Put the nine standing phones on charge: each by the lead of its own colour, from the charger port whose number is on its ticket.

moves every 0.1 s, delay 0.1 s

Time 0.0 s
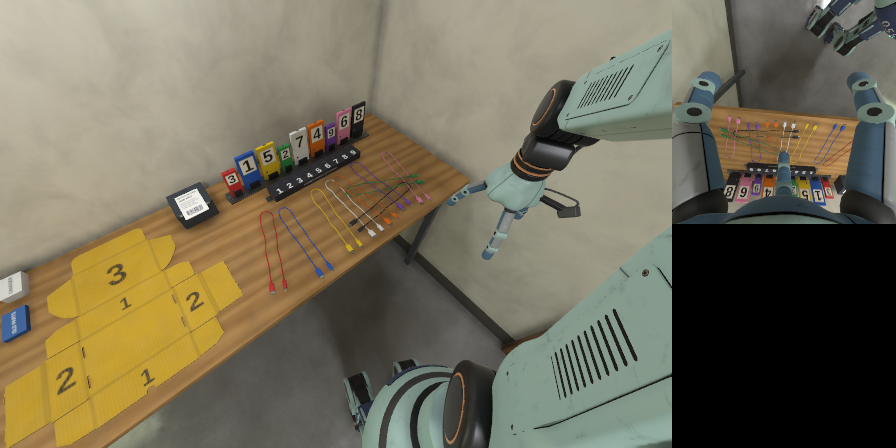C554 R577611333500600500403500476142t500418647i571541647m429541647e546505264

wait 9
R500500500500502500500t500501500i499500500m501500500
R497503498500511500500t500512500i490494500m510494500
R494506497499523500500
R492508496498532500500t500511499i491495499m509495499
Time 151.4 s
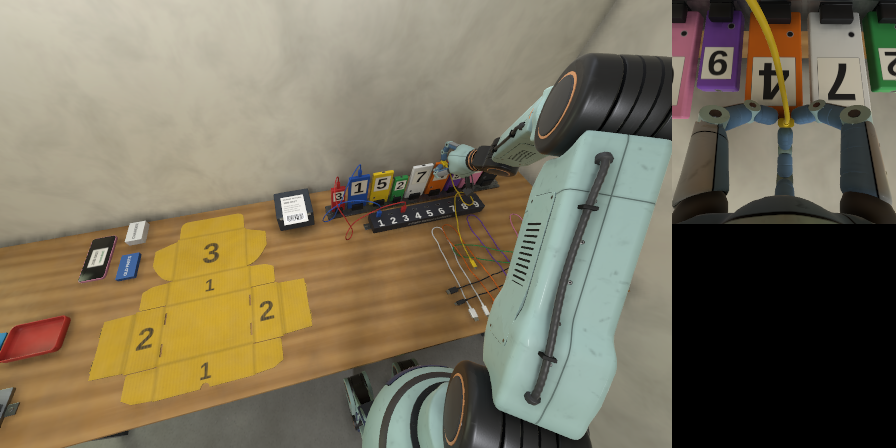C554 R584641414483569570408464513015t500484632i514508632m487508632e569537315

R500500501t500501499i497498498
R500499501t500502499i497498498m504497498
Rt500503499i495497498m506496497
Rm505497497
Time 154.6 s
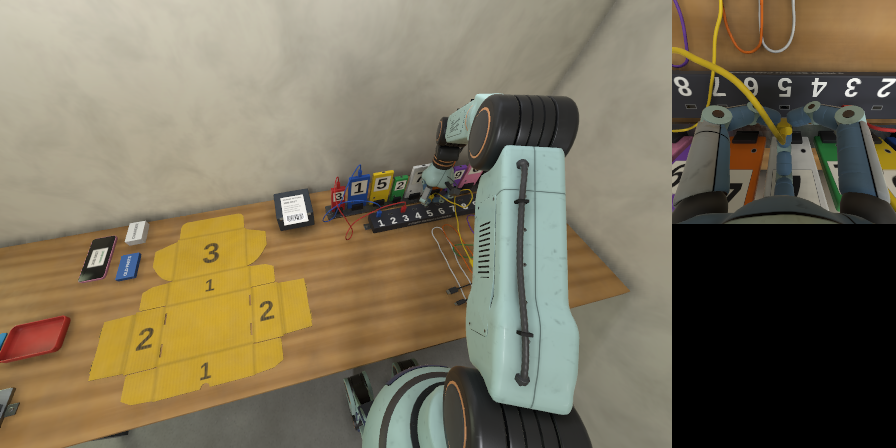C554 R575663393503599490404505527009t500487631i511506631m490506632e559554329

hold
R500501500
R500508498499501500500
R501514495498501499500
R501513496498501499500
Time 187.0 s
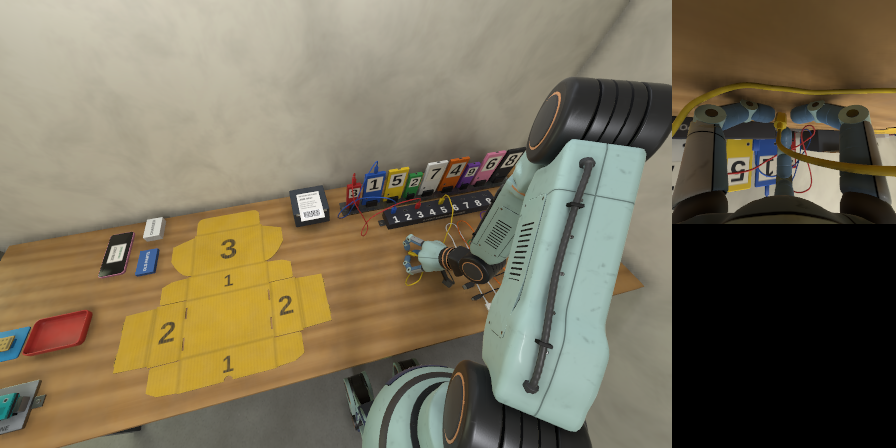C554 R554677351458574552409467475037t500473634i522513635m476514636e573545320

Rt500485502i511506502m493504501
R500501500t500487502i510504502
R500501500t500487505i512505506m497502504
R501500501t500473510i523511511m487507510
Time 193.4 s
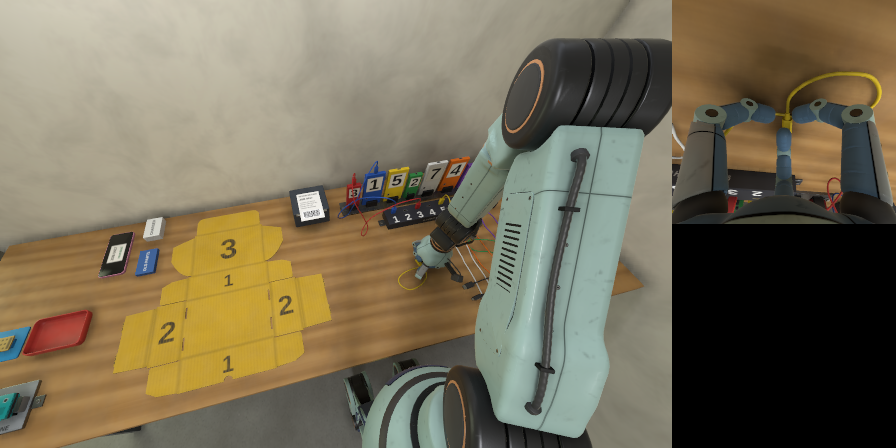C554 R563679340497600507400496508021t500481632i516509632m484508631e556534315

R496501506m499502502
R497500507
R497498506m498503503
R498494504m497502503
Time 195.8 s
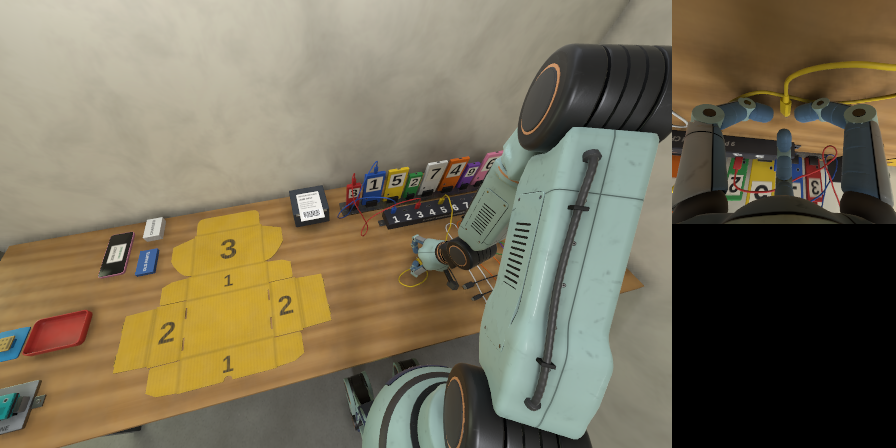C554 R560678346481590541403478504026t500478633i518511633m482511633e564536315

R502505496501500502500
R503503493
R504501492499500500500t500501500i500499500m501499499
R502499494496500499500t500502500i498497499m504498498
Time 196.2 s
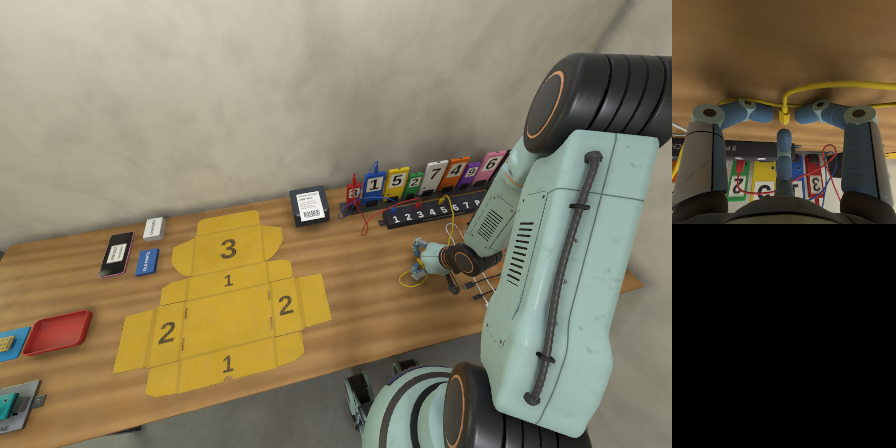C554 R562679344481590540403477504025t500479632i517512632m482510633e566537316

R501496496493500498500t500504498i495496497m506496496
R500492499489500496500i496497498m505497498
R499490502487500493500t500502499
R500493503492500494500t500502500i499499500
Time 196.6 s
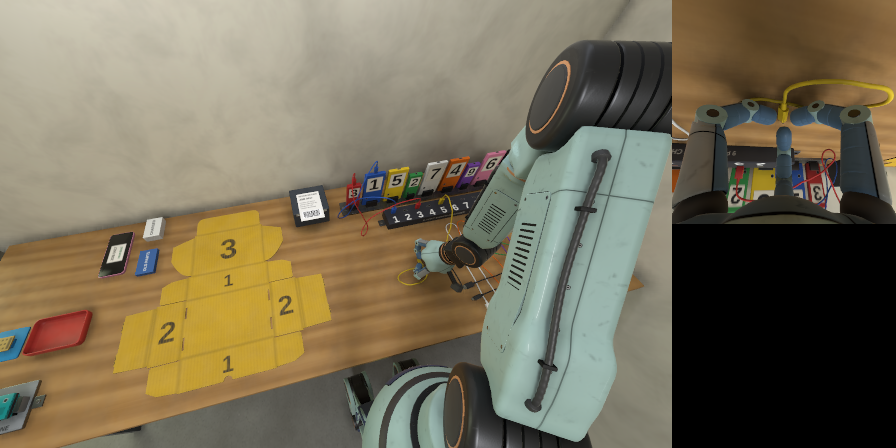C554 R562676343486595527402484507016t500483630i513508630m487507630e561532312

R501498502497500497500t500499502i503501502m497502502
R501500500
Rm497502502
Rt500497501i503502501m497502501
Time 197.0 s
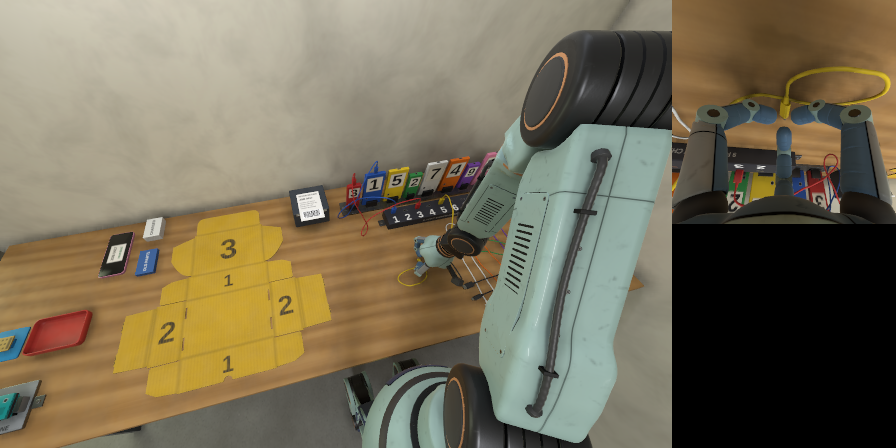C554 R562676343489596525401486507019t500482632i516509632m485509632e559531312

R501501498497503499500i502501501
R503502497494506499500
R504504498494506498500
R504506499495504497500
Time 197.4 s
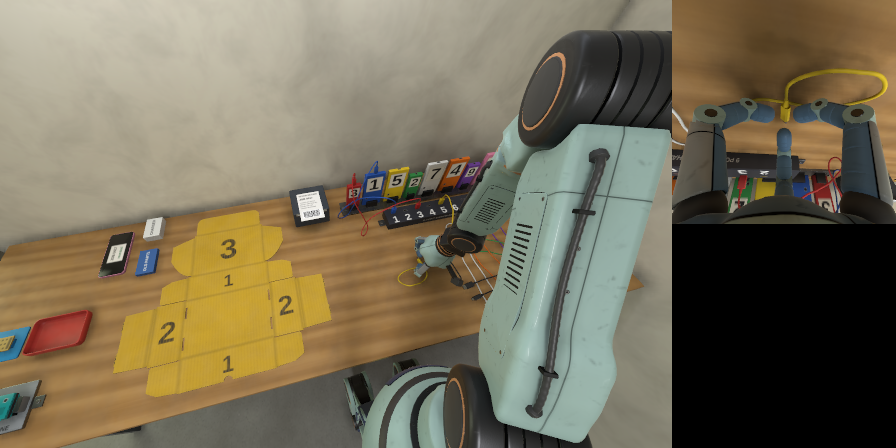C554 R563677342492598518402490515024t500480633i517510633m483510632e559531312

R501507499497502498500
R499507499499501499500
R498505499
R497503498
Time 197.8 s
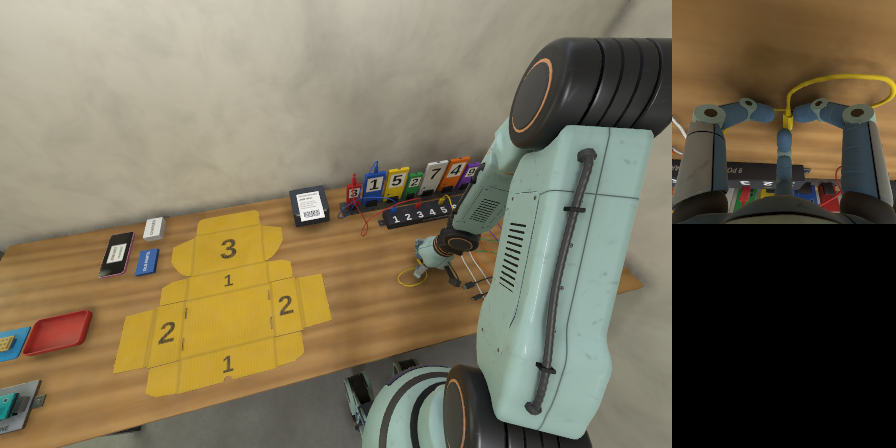C554 R563679342494598517402491517023t500480633i517510633m484510630e558533314

R496504499
R497504499m498500503
hold
Rm496501506
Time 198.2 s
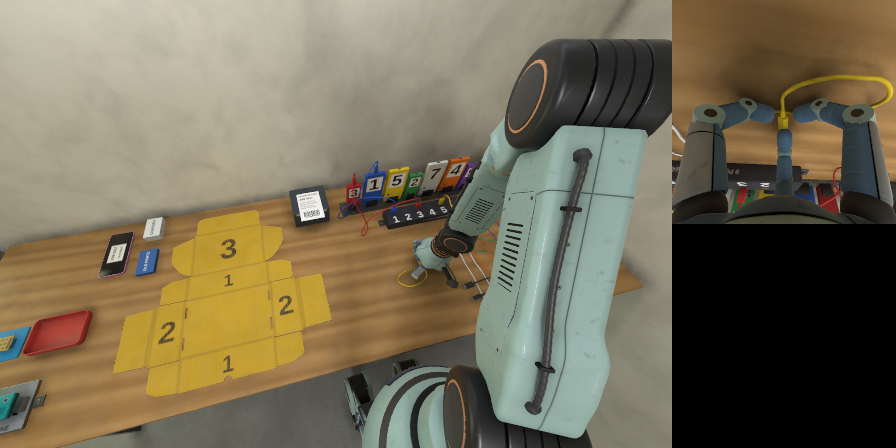C554 R562679341494598517402491517023t500479633i517510633m485509629e557533314

hold
Rm495501507
R500503500t500501500
R500498500m494502507
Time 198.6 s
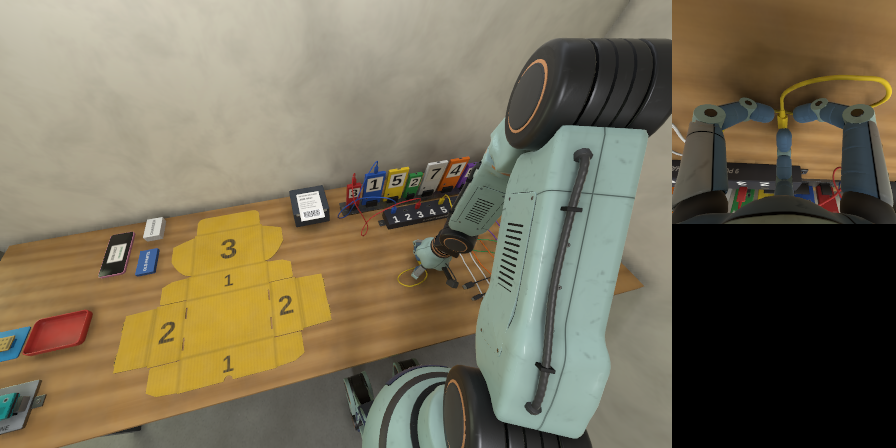C554 R562679341494598517402491517022t500480633i517510633m485509631e557533314

R500492501i499500500m496502505
R500487502t500503498i496498498m502499499
R500484503t500501500i499499500m502499498
R500485504m502499498
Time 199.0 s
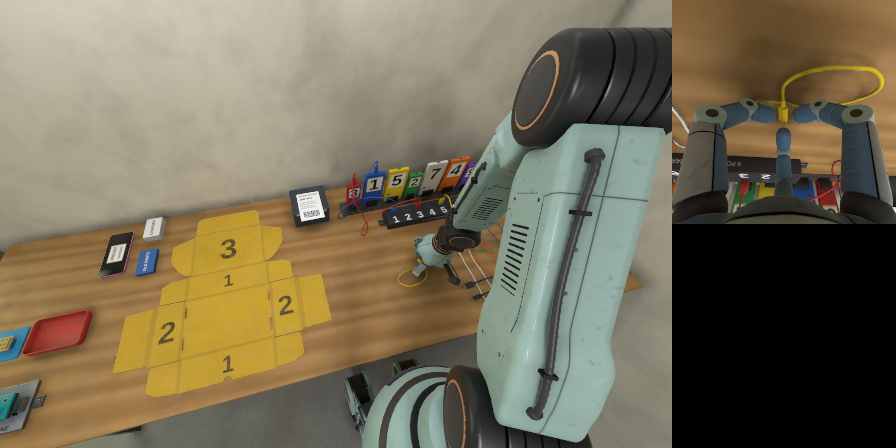C554 R562674342494598517402491517020t500482632i515509632m484509633e556529310

R501486504
R501492502
hold
hold
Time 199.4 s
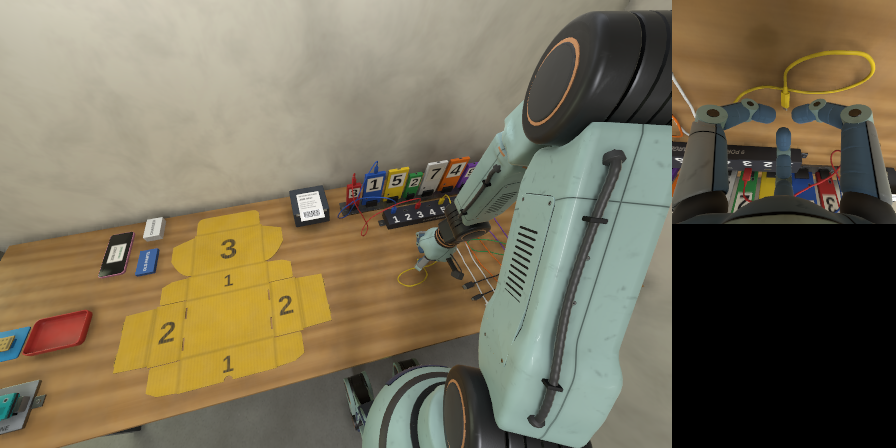C554 R562670343494598516402491517021t500481633i516509633m484509633e556527308

R499505500501500502500i499500500m501500500
R498509501502501503500i500501500
R499510502503501503500
R499511502504500502500
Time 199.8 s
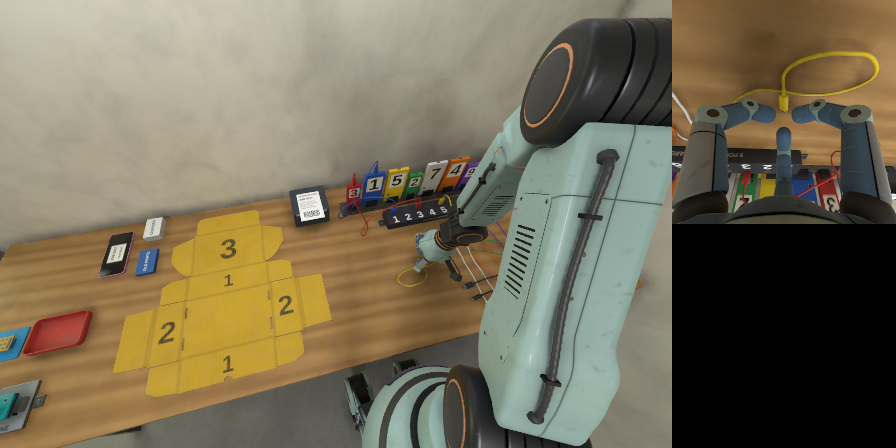C554 R562673343491598519402488517020t500481633i516509633m484509632e557529310

R499511501504500500500
R499512501504499499500
R500512501i500499500
R501511501
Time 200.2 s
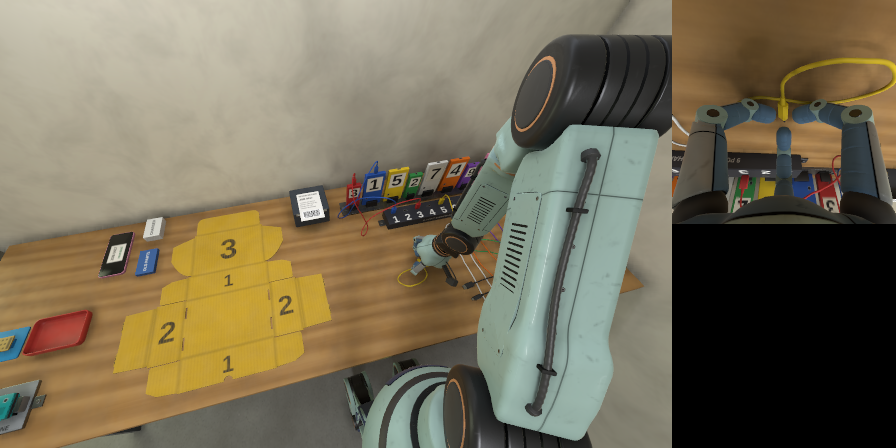C554 R561679344491597524402487516020t500481633i516509633m484509632e559533314

R500507500
R500503500
Rt500505500i497498501m504498500
hold
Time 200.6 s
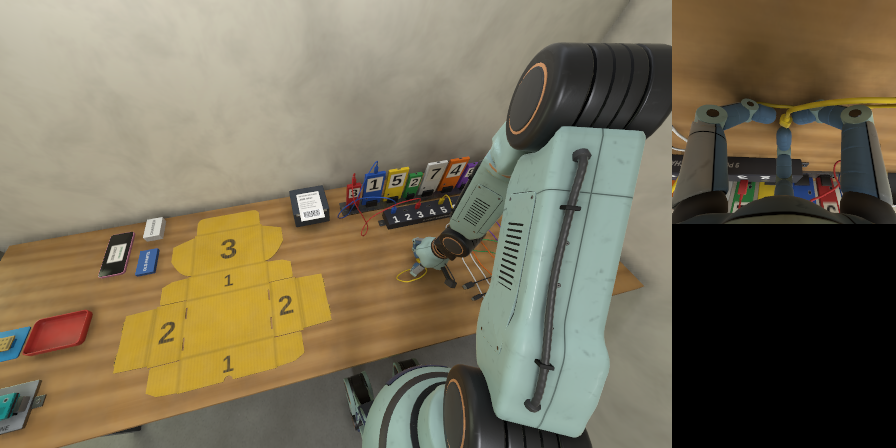C554 R562680344491597524402487516019t500482632i515509632m485509633e559535315

Ri497497501
Rt500501499i499498499m502499499
Rt500503498i496496497m504497497
Ri495496497m505497497
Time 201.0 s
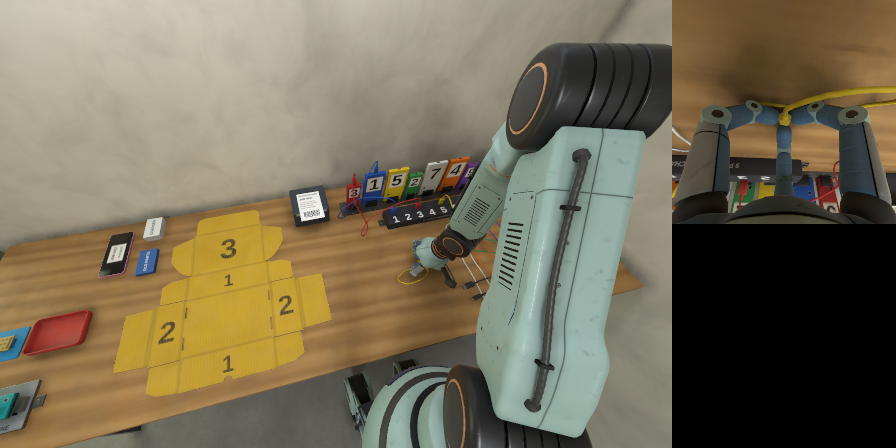C554 R561680344491597524402487516013t500485632i513509632m488507632e559535315

Ri495496497m505497497
Rt500503499
hold
hold
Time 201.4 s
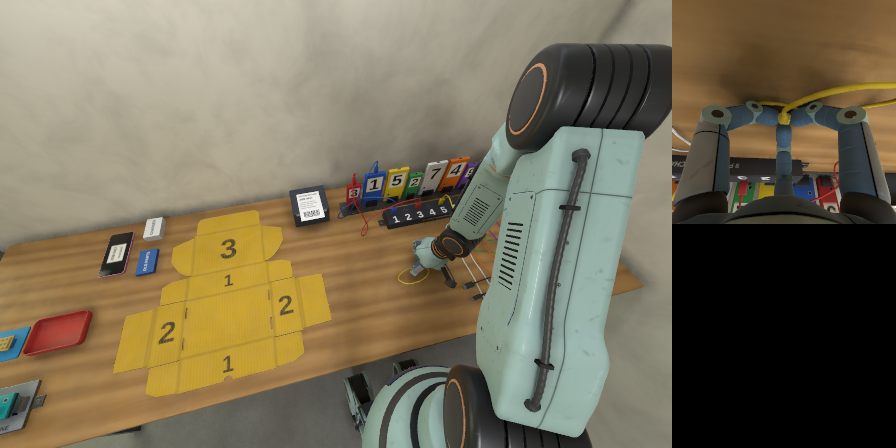C554 R561680344491597524402487516009t500486632i511508631m491505630e559535315

R500493501
R500484501500500499500
R500480500501498495500
R499480500501497491500
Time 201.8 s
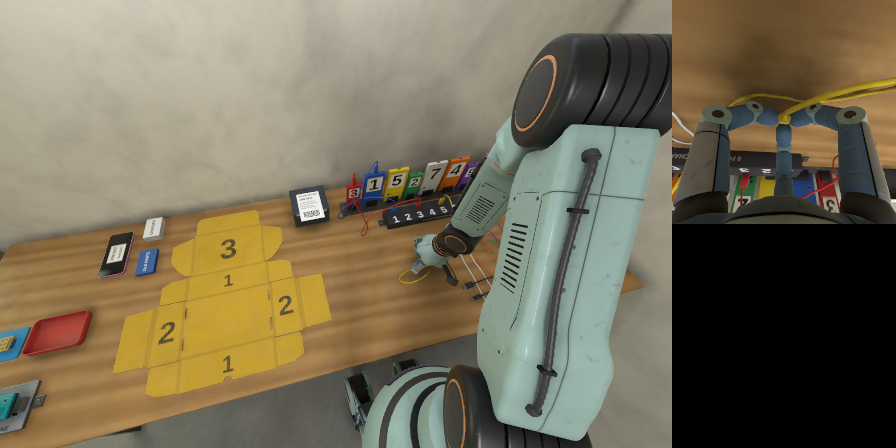C554 R562675344494597525402490515009t500486632i511508631m491505631e557530311

R499483500500497490500
R499486500500497491500
R499487500499497493500m502499499
R499485500496498495500t500502499i498497499m501500499
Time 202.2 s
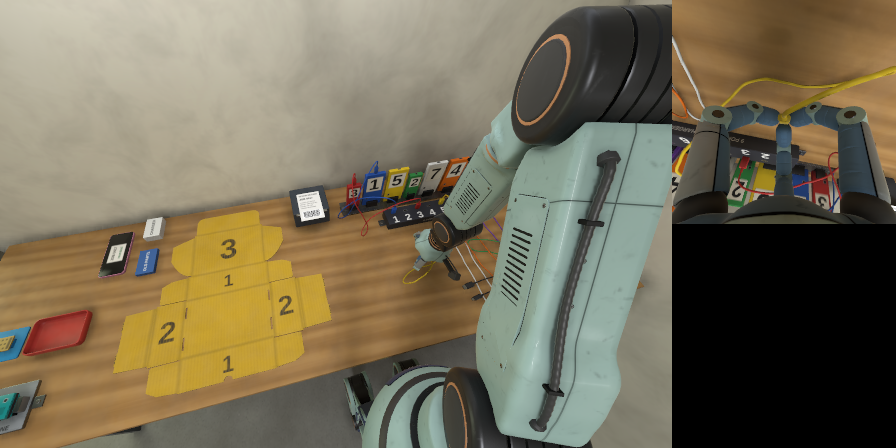C554 R562668344505597524401503510009t500486632i511508631m491505631e551524305

R499484501495499497500
R501484501497500500500
R501485501499501503500
R502485503500502506500
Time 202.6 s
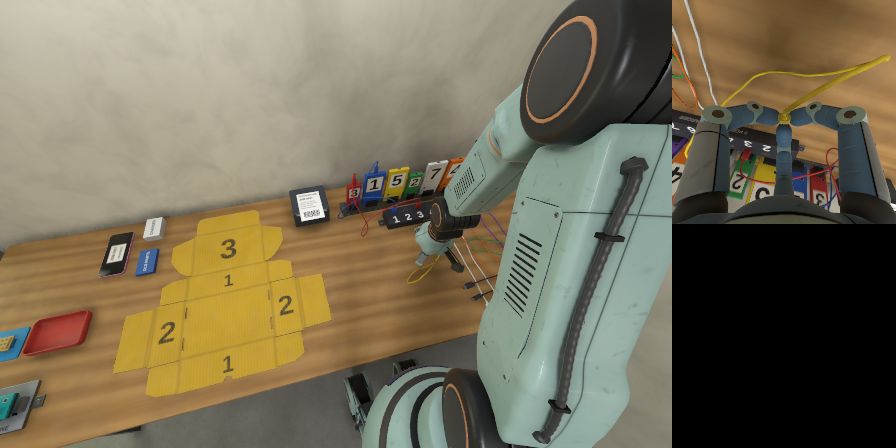C554 R562661344507598520401505510009t500486632i512508632m491505631e550520300

R503485506501503508500
R505486510503505510500
R507486517505505510500
R513491531506505509500
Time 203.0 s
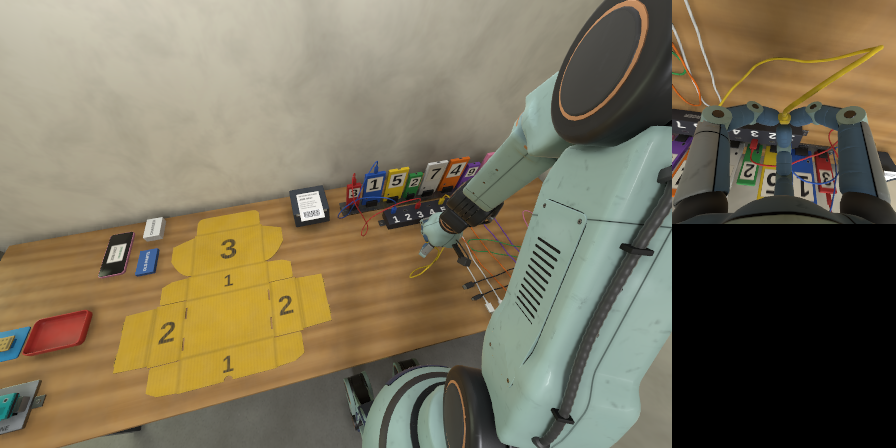C554 R564654351494597525402489517009t500486632i512508632m491505631e553518296

R520497545506505506500
R524502553506505504500
R524504555507504502500i496497498m502499500
R522506553507504501500i496497497m502499499
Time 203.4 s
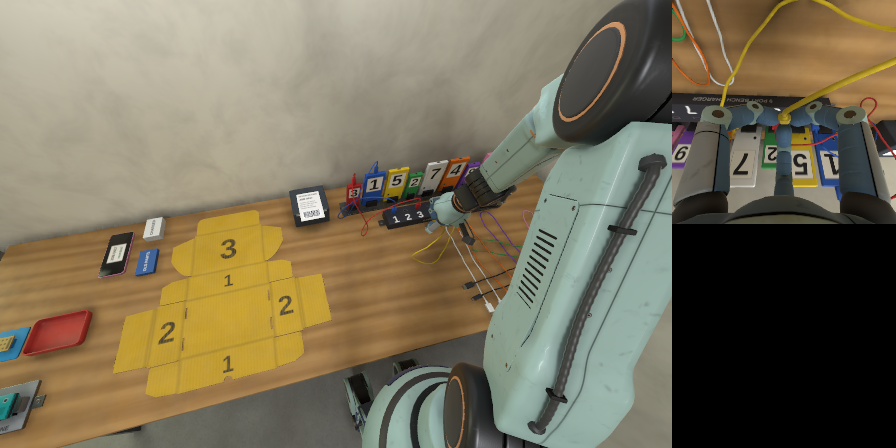C554 R573655370490594533404483521009t500486632i512508632m491505631e560525305

R521509550506503501500t500503499i495497497m503498499
R515516539504502501500m503498498
R507524526503501501500
R501528515502501500500t500504498i496496497m504498497
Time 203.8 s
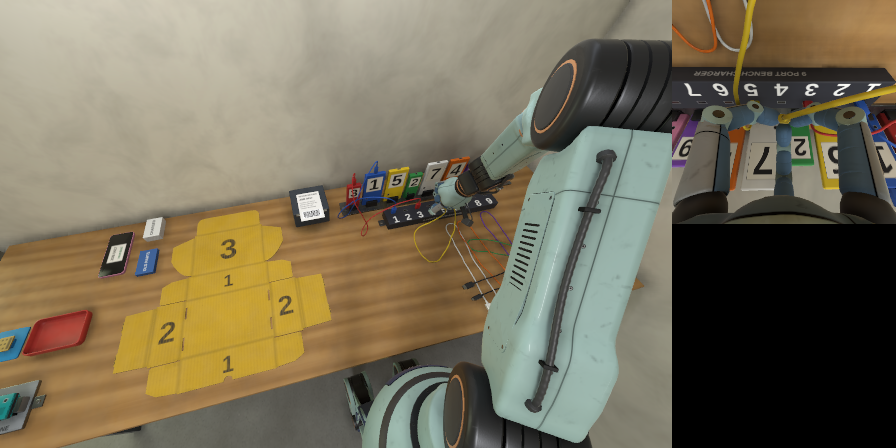C554 R579663388489592539405479524008t500487632i511508631m491505631e565536315

R499527509i496496498m504498498
R498521505t500503498i497496498m503499498
R499513502t500502499i498497499m502499499
R500505500t500500499i499498499m500500499
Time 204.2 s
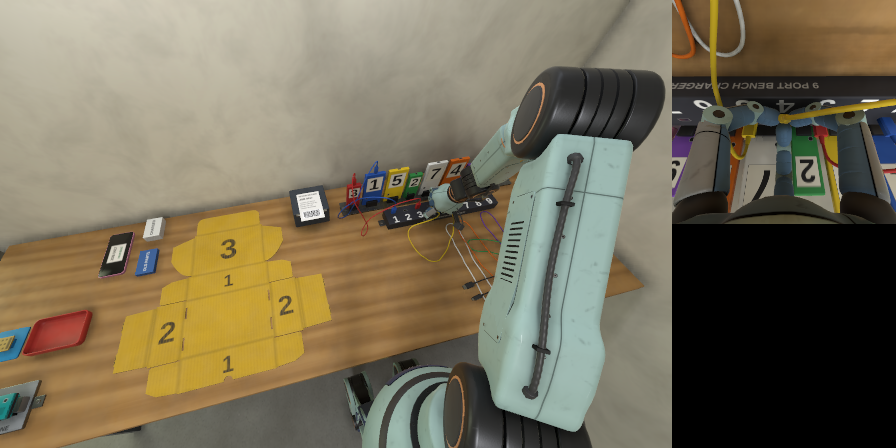C554 R579671390490592539405479524008t500487632i511508632m491505632e566543320

Rt500497500i503500500m496503500
Rt500494501i506502501m493505501
R500499500m493504502
R500498500t500495501i505502501m495503501
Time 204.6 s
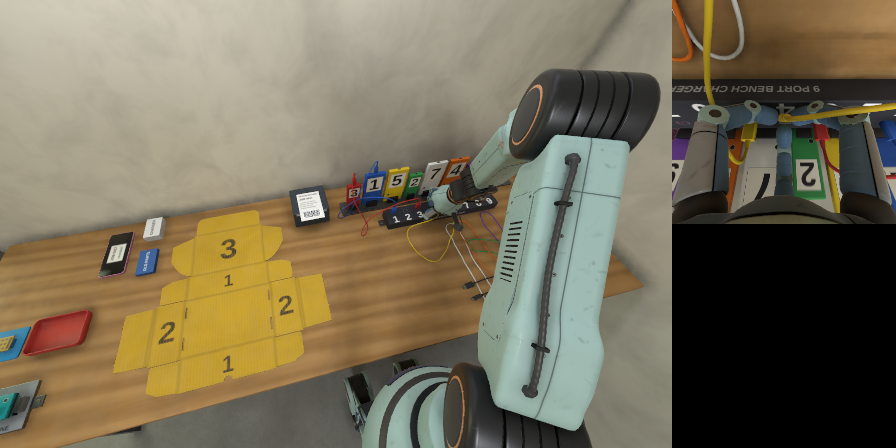C554 R579671390490591539405480524018t500482632i515509632m486509632e566543320

Rt500496501
R500498500t500498500i501500500
R500497500t500501500
R500496500t500501500
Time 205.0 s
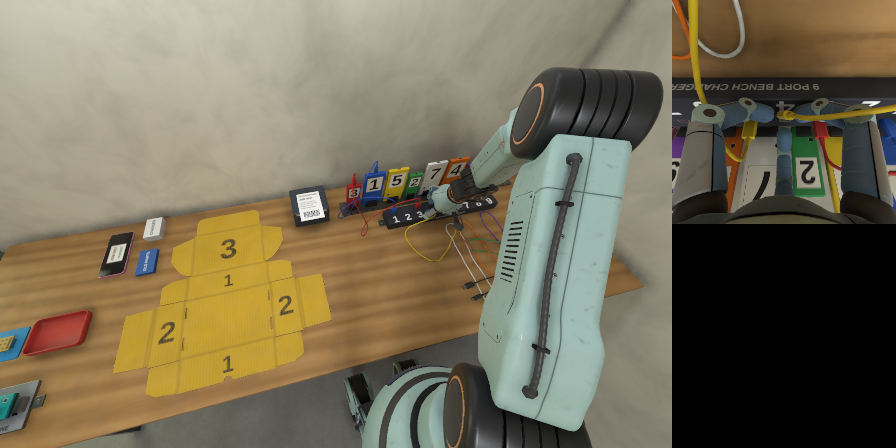C554 R579670390490591539405479524024t500479633i518510633m483510633e566542320

R500496500
R500494500498499501500
R500492499495499502500
R500490498492500501500
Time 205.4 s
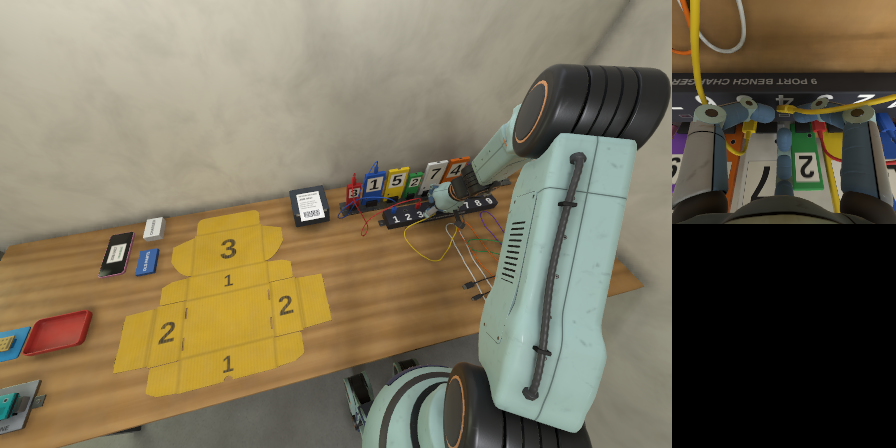C554 R578667390488593536405479524023t500480633i518510633m483510633e566541319

R501489497489500499500
R501489497487500496500
R501490498487500493500
R500494499491500494500
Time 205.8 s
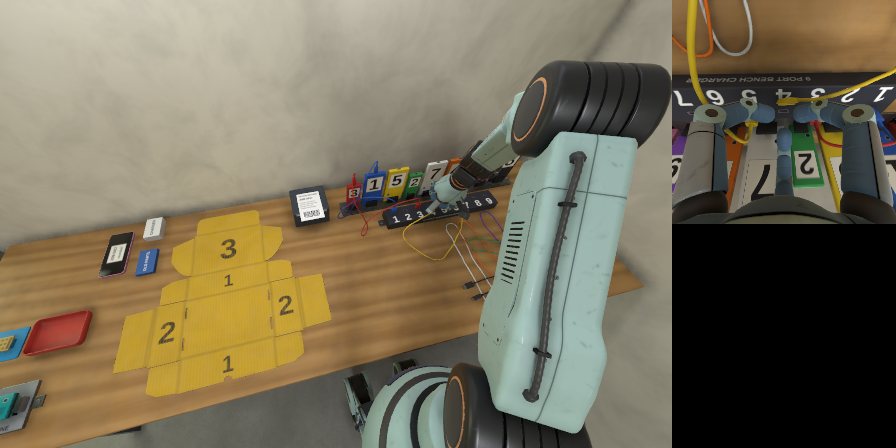C554 R579662388495598518404490527023t500480633i518510633m483510633e563540319

R501498499
hold
hold
hold
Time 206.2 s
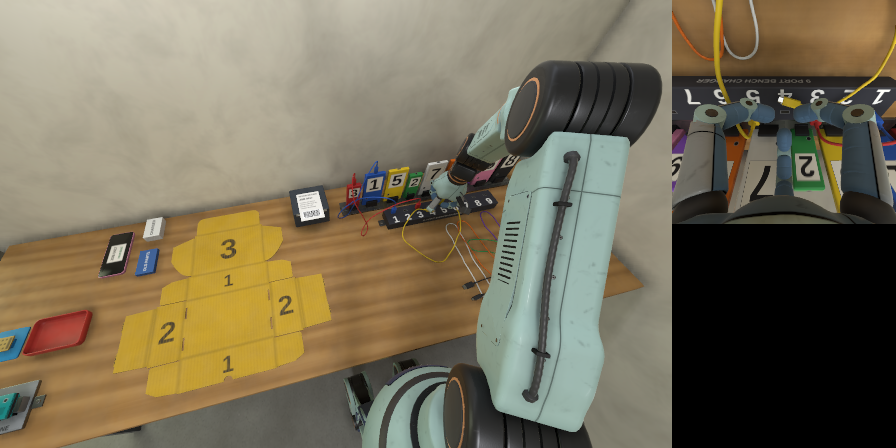C554 R579662388496599516404491527023t500480633i518510633m483510633e563540319

hold
hold
hold
R498499500499511500500
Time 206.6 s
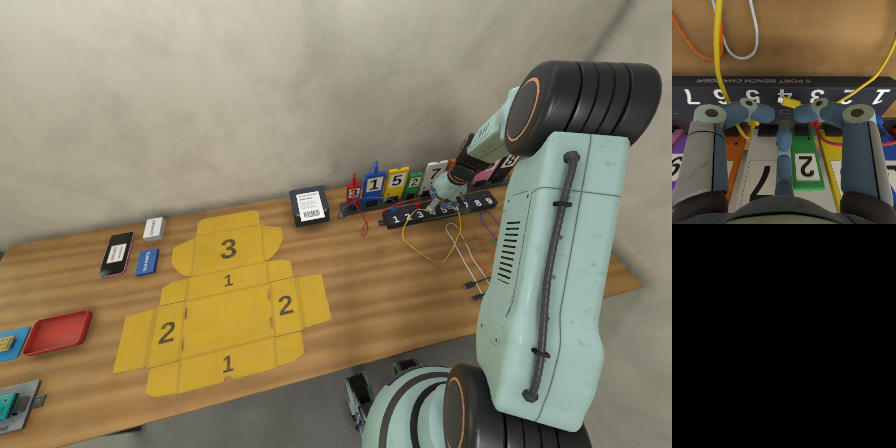C554 R579662388496599516405491529023t500480633i518510633m483510633e563540319

R497498501498523500500
R497497501499530500500
R497498500499533499500
R497498500499533499500
